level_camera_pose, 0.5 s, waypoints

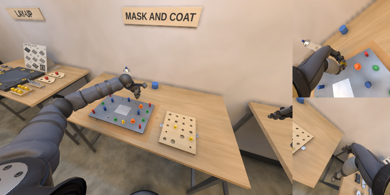R 478 316 193, 0 100 0, 31 0 95, 96, tips 15 -12 123, 21 106 124, 4 106 125, -13 107 122, -28 104 102. L -66 483 561, 1 100 0, -27 0 -96, 4, tips 16 -37 124, 24 -54 125, 6 -57 125, -10 -42 56, -22 -41 51. Base. Head 18 41. Camera 594, 0 66 75, 100 0 0
R620579298500600500531500595096t500500500i500500500m500500500r500500500l500500500 L483621390501600500473500404004t500500500i500500500m500500500r500500500l500500500 B500500500 E500500

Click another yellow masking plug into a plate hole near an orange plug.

L479632396501600500476501403000t500491497i499503499m500506497r499499500
